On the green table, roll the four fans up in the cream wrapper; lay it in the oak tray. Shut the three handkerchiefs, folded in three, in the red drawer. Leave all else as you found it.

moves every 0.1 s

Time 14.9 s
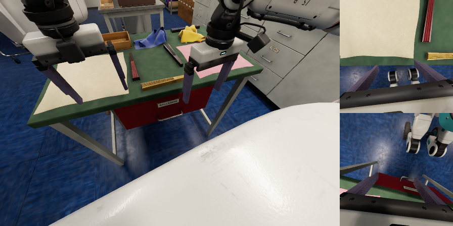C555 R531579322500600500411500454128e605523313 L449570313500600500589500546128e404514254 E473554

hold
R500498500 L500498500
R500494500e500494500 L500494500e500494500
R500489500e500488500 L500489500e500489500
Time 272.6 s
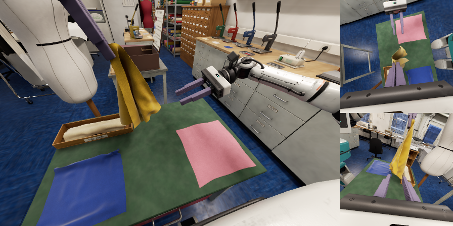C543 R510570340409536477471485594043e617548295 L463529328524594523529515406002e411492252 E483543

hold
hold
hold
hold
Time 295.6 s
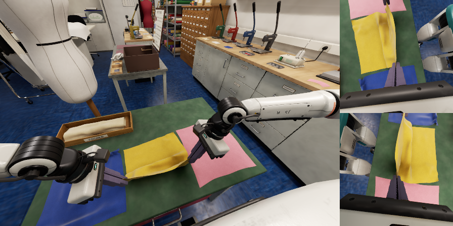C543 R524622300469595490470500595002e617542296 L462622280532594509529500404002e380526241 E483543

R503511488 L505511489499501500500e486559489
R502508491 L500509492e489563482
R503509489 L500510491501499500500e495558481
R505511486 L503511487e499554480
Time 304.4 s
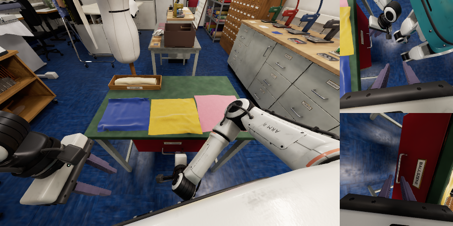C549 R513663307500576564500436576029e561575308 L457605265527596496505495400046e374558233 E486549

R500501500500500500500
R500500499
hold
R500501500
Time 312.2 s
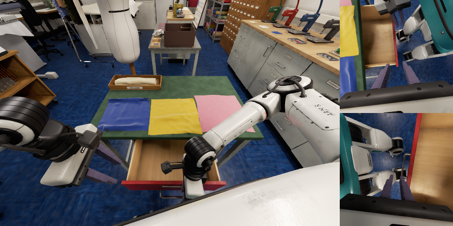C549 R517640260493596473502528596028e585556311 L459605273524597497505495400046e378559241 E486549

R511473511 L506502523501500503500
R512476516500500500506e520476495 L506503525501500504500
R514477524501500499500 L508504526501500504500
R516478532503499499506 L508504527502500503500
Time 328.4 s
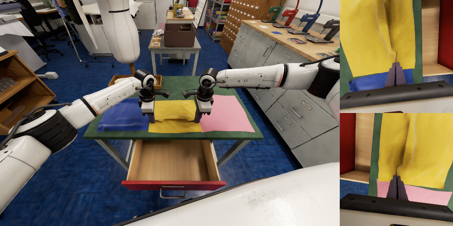C549 R539630343500600500497500600002e600540306 L478630342500600501504501400002e432560282 E486549

R500476499500502500500 L500476499499502500500
R500473499 L500473499499502501500
R500471499500502499500 L499471499500502501500
R500470499 L499469498500502500500
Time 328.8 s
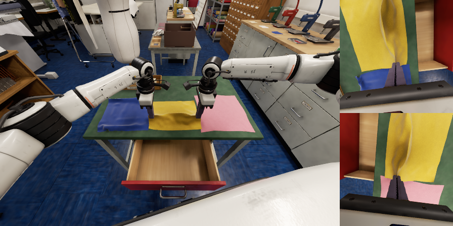C549 R539619343500600500499500600002e602535305 L478618342500600500501500400002e431554283 E486549

R499470498499501500500 L499469498
R499470498499501500500 L500470499499501500500
R500470498 L500471498
R500470497499500500500e500486498 L500470498499500500500
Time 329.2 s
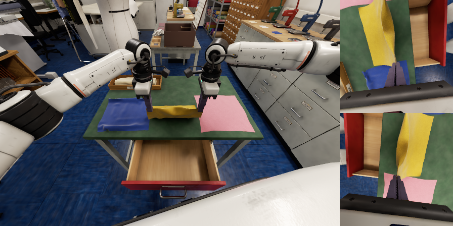C549 R539607342500600500501500600002e603530304 L478607341500600500499500400002e430547284 E486549

R499469496498500500500e499485498 L499469498498500500500
R499469495498500500500 L499469497497500500500
R499472494497500500500 L499472496
R499476493 L499476495498500501500
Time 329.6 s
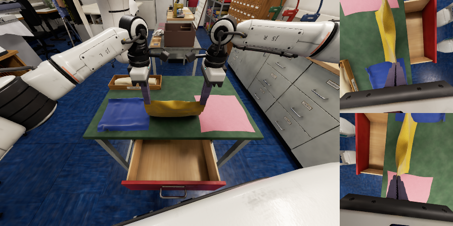C549 R538592340500600497501503600002e603525303 L477591340500600497500497400002e431540285 E486549

R499483492498500499500 L499483493497500500500e501486500
R500490490498500499500 L500489491e495488499
R499494485498500500500 L499494486498500500500e489492497
R499495480498500500500 L499495480e484491496
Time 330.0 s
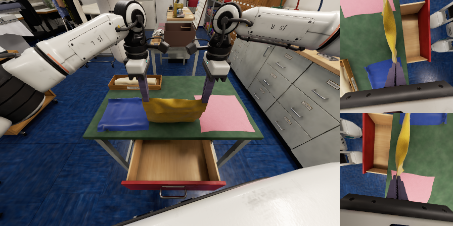C549 R538586335501600494501506600002e603523302 L477585336500600494500494400002e429535284 E486549

R499496476498500500500 L499497475498500500500e480491494
R498497474 L499497473e479489493
R499498473499500500500 L499498472498500500500e481490493
R499499473 L499499472e483489493
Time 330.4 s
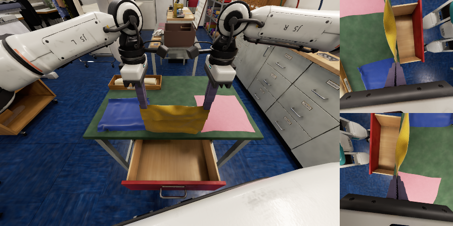C549 R538585324501600493501507600002e607522300 L477584324500600493500493400002e420531281 E486549

R499504473 L499504472e482486491
R499509473 L499508473e482491491
R499515472500500500500 L499514472500500499500
R499521472501500500500 L499521471501500500500
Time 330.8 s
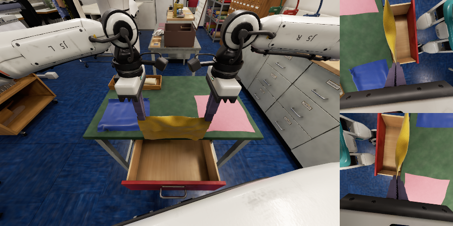C549 R537588312501600493501507600002e609523298 L476588312500600493500493400002e412528277 E486549

R499524474502500500500 L499524474502500500500
R499525477502500500500 L499525478
R499524483502500501500 L499525483501500500500
R499523489502500501500 L500524488502500500500
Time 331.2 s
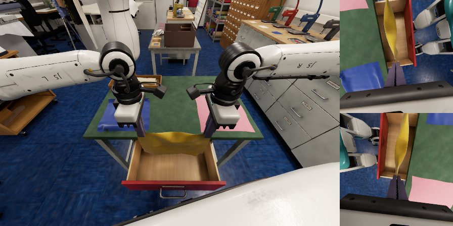C549 R537599302501600497501503600002e611527298 L476599302500600496500496400002e407533275 E486549

R500524492502500500500e499506502 L500524492502500500500
R500526494502500500500e497507503 L500525494502500500500
R500526496503500500500e499509503 L500527495503500499500e496518499
R500526496503500500500e497510504 L500527496503500499500e496519498
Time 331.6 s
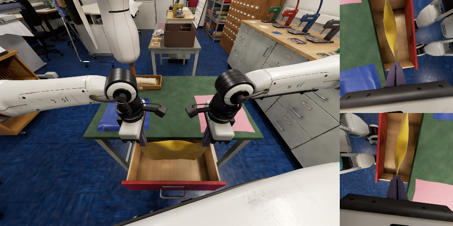C549 R537611299501600500501500600002e610531299 L476610299500600500500500400002e405539274 E486549

R500525496503500500500e497511503 L500525496503500500500e499515497
R500523497503500500500e499511503 L500522497
R500519497e499508503 L500518498502501500500
R500513498501500500500 L500513498
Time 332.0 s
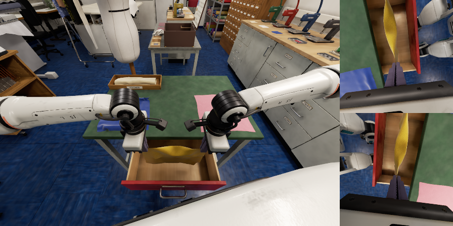C549 R537619298501600504501496600002e609534301 L476619298500600503500503400002e404544274 E486549

R500507499501500500500 L500507499501500500500
hold
hold
hold
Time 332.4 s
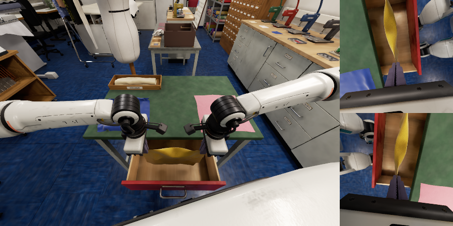C549 R537622297501600505501495600002e609536301 L476622298500600504499504400002e404545274 E486549

hold
L500500500
hold
R500500501
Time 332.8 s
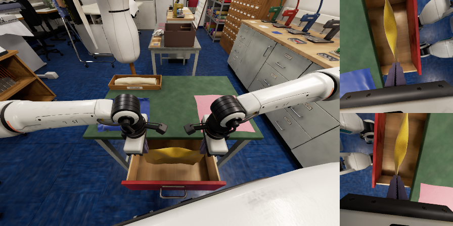C549 R537622297501600505501495600002e609536301 L476622298500600504499504400002e404545274 E486549

hold
R500500501
hold
hold
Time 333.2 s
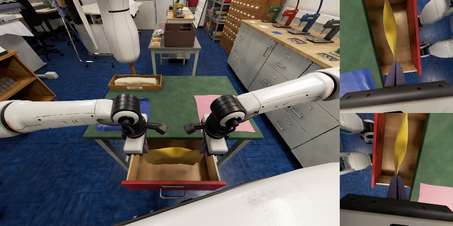C549 R537622297501600505501495600002e609536301 L476622298500600504499504400002e404545274 E486549

hold
hold
R500506499501500500500 L500506499501500499500
R500513497 L499513498
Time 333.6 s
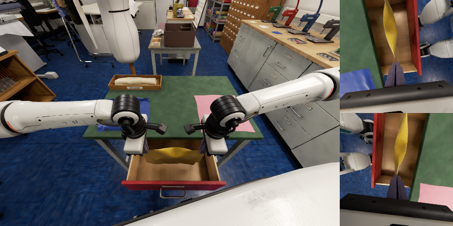C549 R537623298501600505501495600002e608536301 L476622298500600505499505400002e404546274 E486549

R500517497502500501500 L499518498502500500500
R500519497502500501500 L501519498502500500500
R501518499503500501500 L501518499502500500500
R500516502503500500500 L500517501503500499500
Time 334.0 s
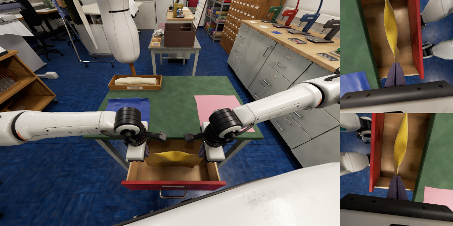C549 R537630296500600507501493600002e608541302 L476630297500600507499507400002e404550273 E486549

R500514506503500500500 L500516505504500499500
R500514510504500500500 L500514510505500500500
R500514512506500500500 L501513513505500500500
R500514513507500500500 L500513514506500500500
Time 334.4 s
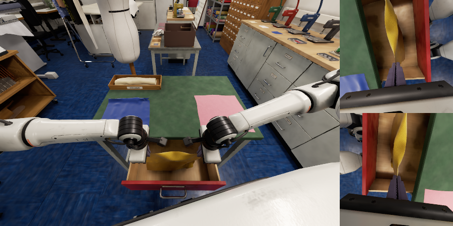C549 R537638300500599514501486599002e606545303 L476638301500599514499514401002e404554273 E486549

R500513515508500500500e495506503 L500514515508500500500
R500514516508500500500e495506503 L500514515509500500500e500515496
R500514516508500500500 L500514516509500500500e499522493
R500514515509500500500 L500514516509500500500e499524491
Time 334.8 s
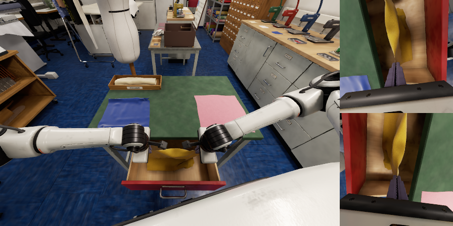C549 R537644307500597526501474597002e604548304 L476644307500597526499526403002e405561271 E486549

R500513515509500500500 L500513515509500499500e500523491
R501513514509500500500 L500513514509500499500e500522490
R501513513509500500500 L500514513509500500500e501522490
R500513512508500500500 L501513512508500500500e502520491
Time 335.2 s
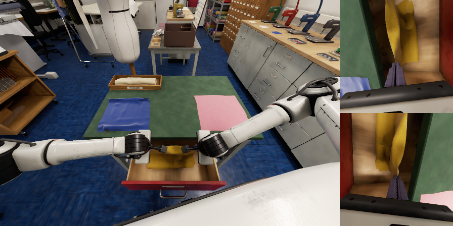C549 R537649312500593537501463593002e601553305 L476650313501593537499537407002e405571267 E486549

R500512511506500500500 L501511511506500500500e502516493
R500511509505500500500 L500510510505500500500
R500510509504500500500 L500511508504500500500
R500509508503500500500 L501510507504500500500
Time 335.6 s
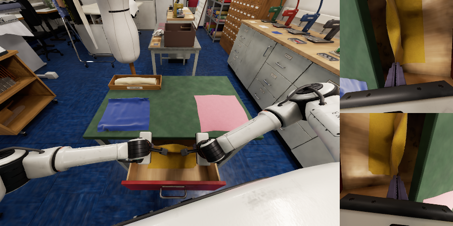C549 R537655318500589546501454589002e599558305 L476655318500589546499546411002e406576265 E486549

R500508507502500500500 L500508506
R500506505 L500506505502500499500
R500503503501500500500 L500503503
hold
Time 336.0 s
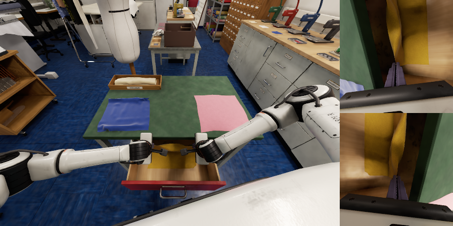C549 R537658320500588548501452588002e598559305 L476658320501588548500548412002e407578264 E486549

L500500500
hold
R500500500
R500504500 L500503500e502506496
R500507499 L500507500e502511493
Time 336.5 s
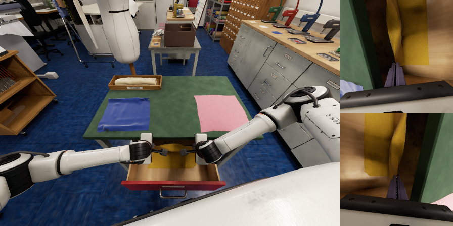C549 R537659320500588548501452588002e598560305 L476659320501588548500548412002e407579263 E486549

R500509499 L500510500e503512493
R501510499 L500510499e502510494
R500508498 L500507498500500500500e502506496
R500505496499500501500 L500505496499500500500e501503498
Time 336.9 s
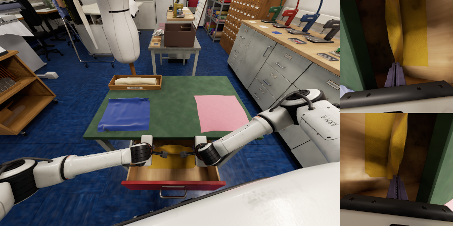C549 R537663319500588548501452588002e597562305 L476663320501588548500548412002e408583261 E486549

R500503492497500500500 L500503493498500500500
R500503489496499500500 L500503489496500500500
R499503488496500500500 L499503487495500500500
R500503487495500500500 L500503487495500500500
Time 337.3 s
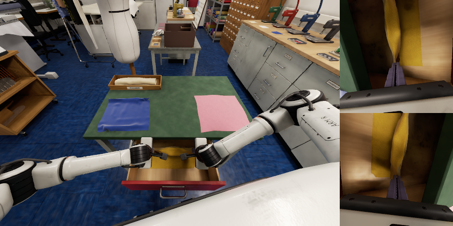C549 R537664314500590543501457590002e597562304 L476664315501590543500543410002e407583260 E486549

R500503486494500500500 L500503487494500501500
R500504487493500500500 L500504486493500501500
R500505487492500500500 L500505487493500500500
R500505487492500500500 L500506487492500500500
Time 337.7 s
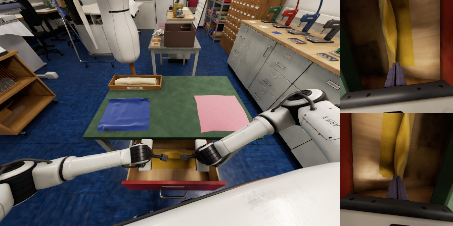C549 R537666308500594533501467594002e598562304 L476666309500594533500533406002e408583260 E486549

R500506488493500500500 L499506488492500500500
R500507489493500500500e498498502 L500506489493500500500
R499507490493500501500e498497502 L500506490494500500500
R499506491494500501500 L500507491494500500500
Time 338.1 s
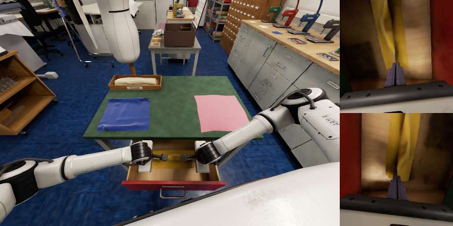C549 R537669304500597523501477597002e597561305 L476669304500597523500523403002e408584260 E486549

R500506492495500500500 L500507492494500500500
R500506493495500500500 L500507493495500500500
R500506495496500500500 L500506495496500500500
R500505497497500500500 L500504497497500500500
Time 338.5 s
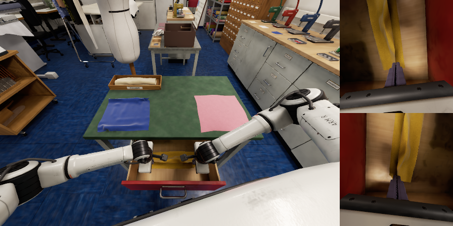C549 R537672301500599517501483599002e597562305 L476672301500599516500516401002e409585260 E486549

R500503498498500500500 L500502498
hold
hold
hold
R500499500500500500520 L500500501500500500520
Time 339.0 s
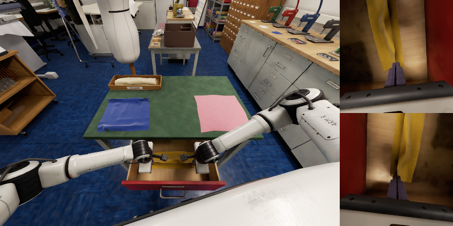C549 R537672301500599515501485599002e597562305 L476672301500599515500515401002e410585260 E486549

hold
L500499500
hold
hold
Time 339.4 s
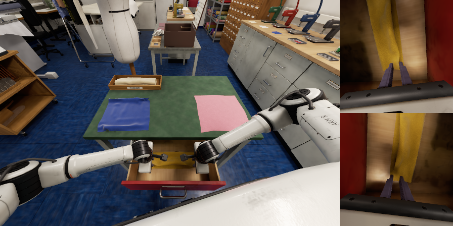C549 R537672301500599515501485599022e597562305 L476672301500599515500515401022e410585260 E486549

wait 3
R500497499499500500503 L500498500499500500503
R500495499499500500507 L500495499499500500507
R500493499498500500500 L500492498498500500500e499494504
R500491498498500500508 L500490497497500500508e499493505
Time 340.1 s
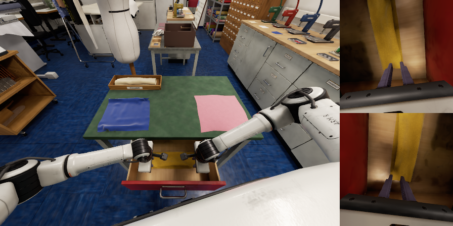C549 R537670300500599514501486599029e597560305 L476670301500599514500514401029e409583261 E486549

R500488498498500500500 L500488498e499494504
R500484498497500500500 L500485499498500500500
R500477498497500500500 L500478498497500500500
R500471498497500500500 L500471498496500500500
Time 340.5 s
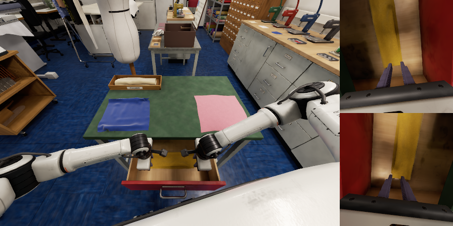C549 R537662299499600510501490600030e600555305 L476663300501600510500510400030e408580263 E486549

R500467498496500500500 L500466498496500500500
R500466498496500499500e508477500 L500466498496500500500
R500470499497500499500e505480500 L499470499497500501500
R500477499497500500500e506485498 L499477500497500501500
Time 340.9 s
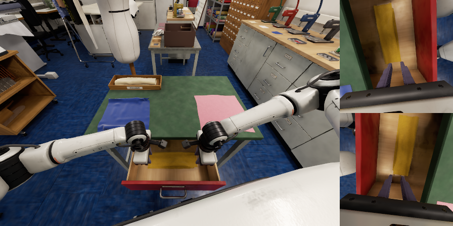C549 R537649299500600505501495600030e603546304 L476649299501600505500505400030e406574266 E486549

R500488499 L501488499
hold
R500500500 L500500500
hold
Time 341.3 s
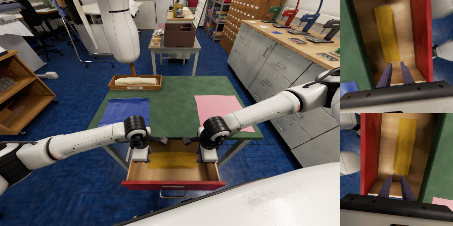C549 R537645298499600503501497600030e604544304 L476645299500600503499503400030e407573267 E486549

R500498501500500500503 L499498501500500500503
R497488501 L497488502
R494476502499500500507 L494476502499500500507
R492467503 L491467502
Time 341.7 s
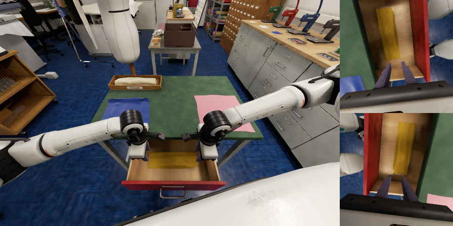C549 R535637299499600502501498600037e605542304 L474637300500600502500502400037e405570267 E486549

R490464503498500499503 L490464503498500500503
R488466504 L488466505e492480503
R486472506499500500500 L486472506e491481501
R482479509 L482479509499500500500
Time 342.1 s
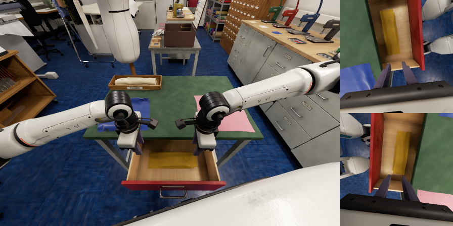C549 R529623302499600501501499600040e602535305 L468624302500600501499501400040e401562268 E486549

R477484514499499500505 L477484513499499500505
R470487520e470489514 L471487518
R465488524500498500500 L465489522500498500500
R461489527 L462489527
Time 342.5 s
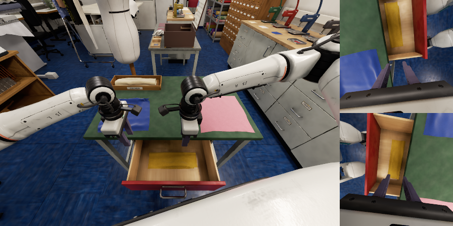C549 R515618311500600500499500600045e590531311 L455618310501600500502500400045e395558265 E486549

R459491529500498500503 L460491528500498500503
R460493530 L460493529500498501500
R461495530501498501500 L462495528501498501500
R464498528 L466498526
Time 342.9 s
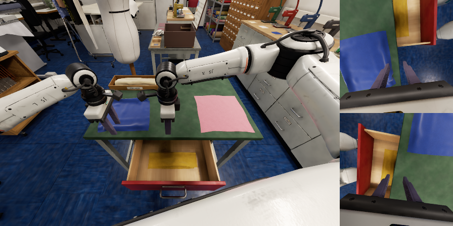C549 R498615323500600500496500600048e573531315 L437616323501600500504500400048e392554263 E486549

R467501527501499501500 L467501525
R468504527 L468504525501499500500
R467506528501499500500 L469506525
R468509528 L469508525500499501500
